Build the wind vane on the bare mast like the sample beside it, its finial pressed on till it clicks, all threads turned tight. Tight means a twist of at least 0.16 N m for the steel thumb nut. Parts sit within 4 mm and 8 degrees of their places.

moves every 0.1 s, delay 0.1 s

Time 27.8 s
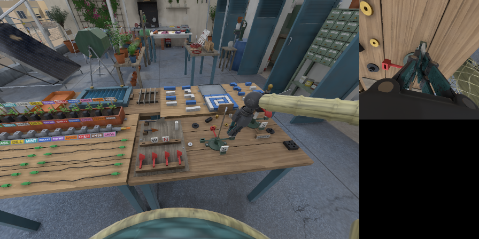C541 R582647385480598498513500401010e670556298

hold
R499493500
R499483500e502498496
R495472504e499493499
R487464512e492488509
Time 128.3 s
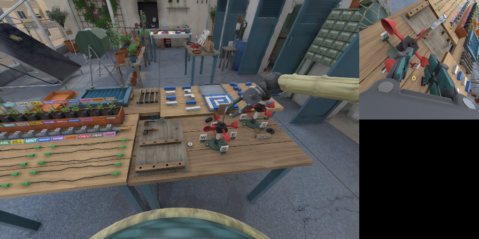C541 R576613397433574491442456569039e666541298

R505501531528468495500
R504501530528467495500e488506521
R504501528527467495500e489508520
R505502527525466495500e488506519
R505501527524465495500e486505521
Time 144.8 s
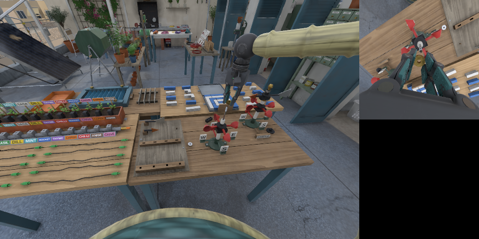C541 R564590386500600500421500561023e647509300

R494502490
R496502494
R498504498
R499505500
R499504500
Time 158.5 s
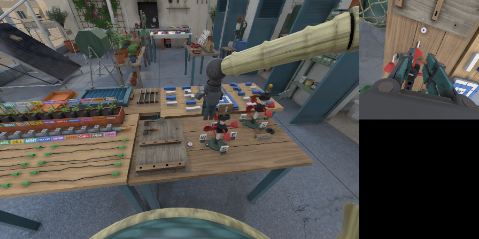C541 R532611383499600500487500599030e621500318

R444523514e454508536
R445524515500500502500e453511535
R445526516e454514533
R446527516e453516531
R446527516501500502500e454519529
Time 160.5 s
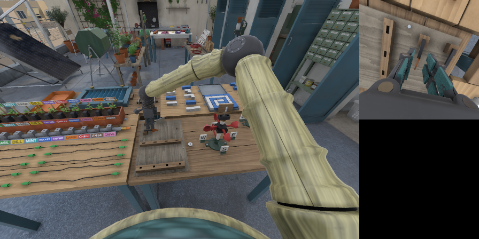C541 R455652405494600499487500599030e550533356

R501525501e499516506
R501520500500500500500e499514505
R500512500
R500505499
R500501499
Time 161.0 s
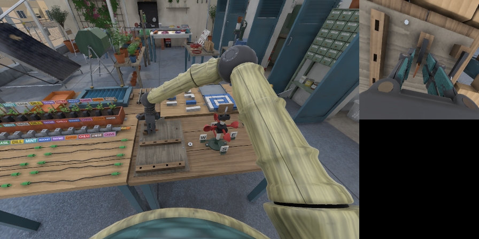C541 R455662405493600499487500599030e549538357

hold
R500500500500500500477
hold
hold
hold
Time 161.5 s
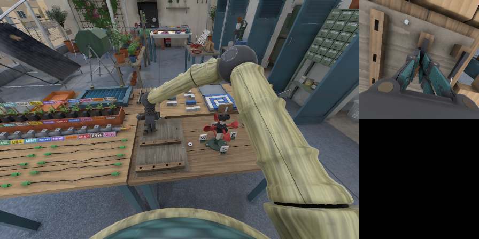C541 R455662405493600499487500599009e549538358

hold
R500499500500500500497
hold
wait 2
R500493500
R500483500500499500500
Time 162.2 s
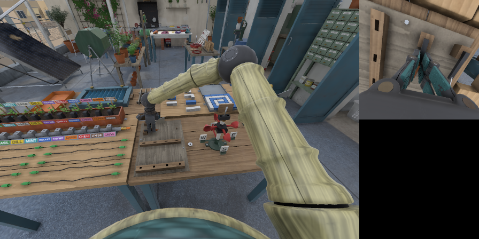C541 R455661405493600499487500599009e550537357

R501470499500496500500e509485495
R505460497501490500500e516481494
R517453495502478499500e529477492
R526448492502466499500e540478491
R532450489502460500500e547482490
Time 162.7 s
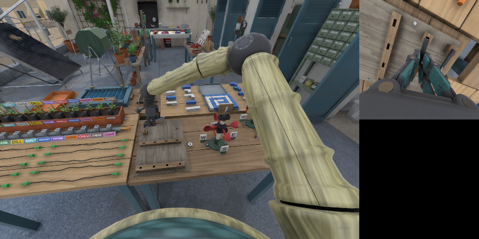C541 R459644404494600500469498595009e557529354

R535455489502457500500e549486490
R536460489502456499500e548491490
R536466488502456499500e545495490
R537470488501455499500e544498489
R538472488501455498500e544500488
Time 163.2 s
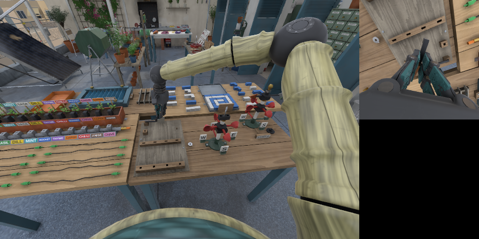C541 R479618397495600500406495535009e589521347

R539475488501456498500e544503488
R540478487501456499500e544505487
R542482487501455499500e545507485
R543485486501455499500e544510484
R545488485501456499500e545512482
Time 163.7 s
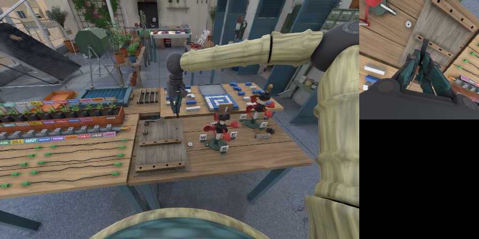C541 R499606391497600500408497460009e609523341

R548492485500456498500e545513480
R550495484500456498500e546515477
R553498483500456498500e548517474
R555501482500458498500e548519471
R554503482500463499500e546519468
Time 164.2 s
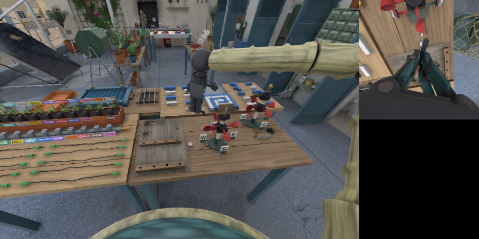C541 R526601382499600500469500405009e635530328

R542503486499473499500e535516474
R528502491499483499500
R512502496499492499500
hold
R499500499500500499500
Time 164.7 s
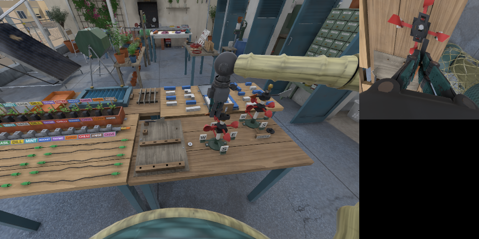C541 R546602376499600500513500401009e651537316

R500500500
R500500501
R500500507
R501500513
R501501511
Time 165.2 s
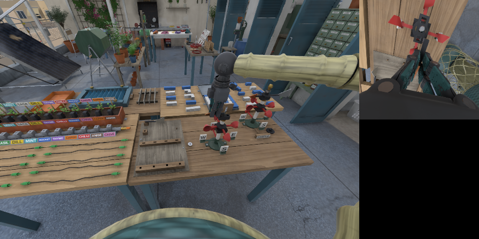C541 R546602379500600500513500401009e650537317

R500503505
R500503501
R500504500
R500506500
R500507500
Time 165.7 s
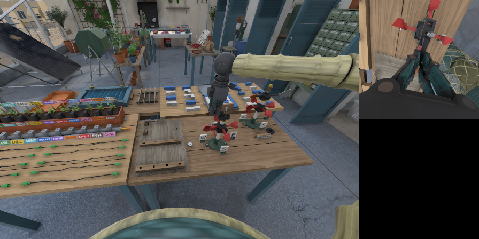C541 R546604381500600500513500401009e650537318

R499509500e500506503
R499513500500500500500e501509503
R501512500500500500504
hold
R501504500
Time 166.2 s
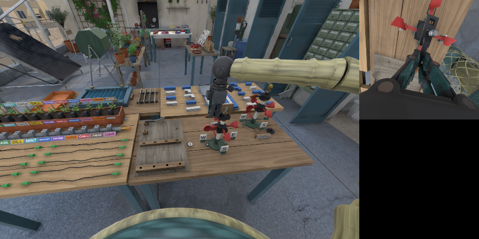C541 R546608381502600501513500401009e650539319

hold
hold
hold
R501496499499500502500
R501491498499500504500
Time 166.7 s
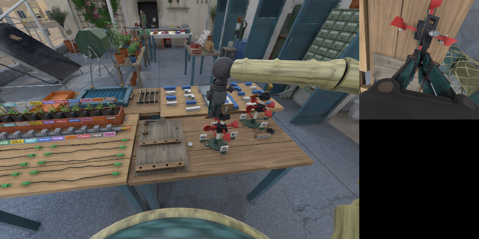C541 R546608381501600500513500401009e650539319

R500491497499500507500
R499494496499500509500
R498496495499500510500
R499497495499500510500
R499497495499500510500
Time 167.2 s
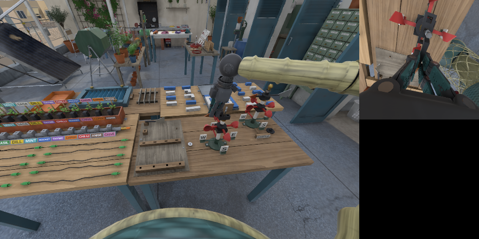C541 R546604379488599498513500401009e655542314

R498496495499500509500e512514491
R498496496499499508500e511514492
R499497496499499507500e509509492
R499498497499500504500
hold
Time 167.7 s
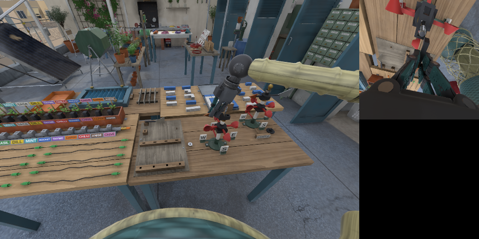C541 R545603376471596496513500401009e661548308

R499500500
hold
R500500501
R500501504
R500502508500501500500
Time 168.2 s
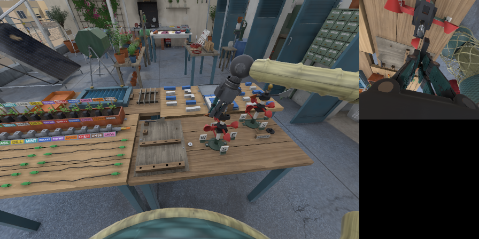C541 R545603377471596496513500401009e661548309

R501502510
R501501509
R501500505
R500500501
hold
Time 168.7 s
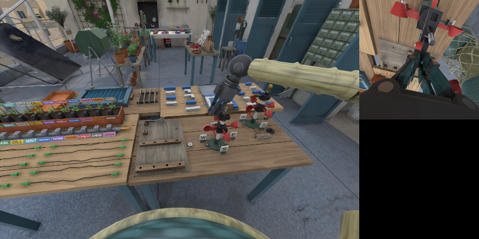C541 R546604381471596496512500401009e660548310

hold
R499502500
R499503500
R499502500
hold
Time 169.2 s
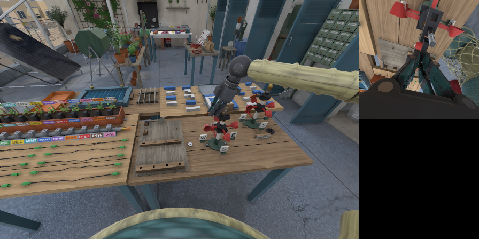C541 R546605381471596496512500401009e660549310

hold
R499501500
R499502500
hold
hold
